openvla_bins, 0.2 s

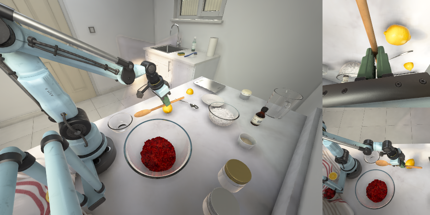R 27 -26 595, 36 58 73, -54 -50 67, 10. Camera 478, 0 -78 -62

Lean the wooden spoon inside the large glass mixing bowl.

131 123 96 139 128 117 1
